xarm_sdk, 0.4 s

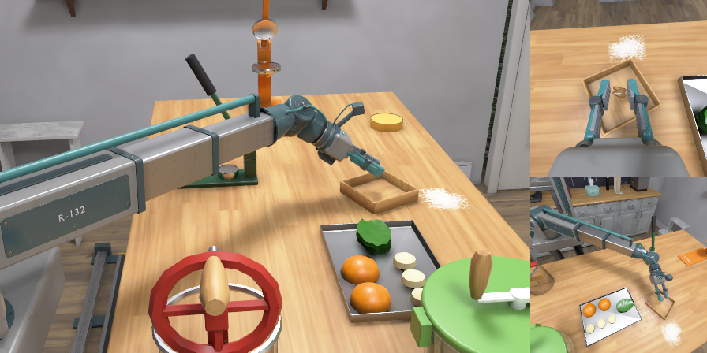R 779 548 78, 82 1 -57, 1 -100 0, 28. Camera 439 -736 689, 6 90 -44, 100 -8 -1
arm.set_servo_cartesian([779.2, 547.8, 77.7, -179.8, -55.2, 0.5])
arm.set_gripper_position(250)

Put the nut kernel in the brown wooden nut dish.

arm.set_servo_cartesian([787.7, 547.0, 66.7, -179.6, -55.2, 0.0])
arm.set_gripper_position(198)
